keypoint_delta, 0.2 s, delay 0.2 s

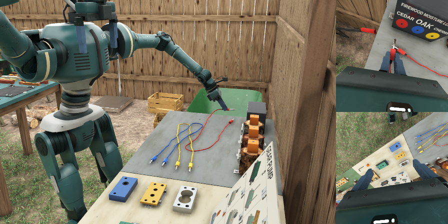R -201 125 895, 0 100 0, 56 0 83, 110. L 306 555 1562, 56 82 -9, -16 -1 -99, 12. Base. Camera 626, 0 35 94, 100 1 0

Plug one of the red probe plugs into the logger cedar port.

R500500500 L537521498499499498499499473 B500500500
